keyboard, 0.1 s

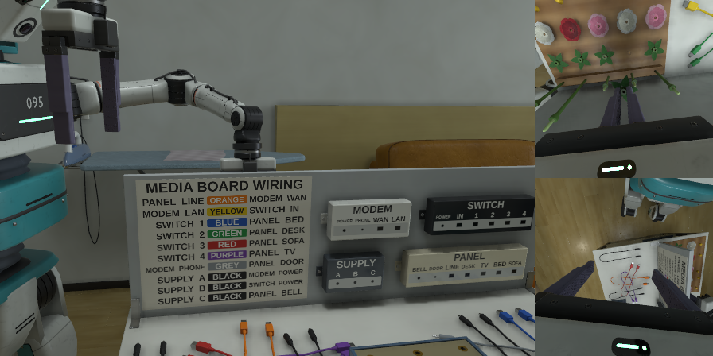R -268 86 666, 0 100 0, 13 0 99, 128. L -39 357 994, 3 99 -15, 98 0 20, 13. Base. Camera 538, 0 23 97, 100 -2 0

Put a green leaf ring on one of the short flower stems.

L> a1 s4 x1
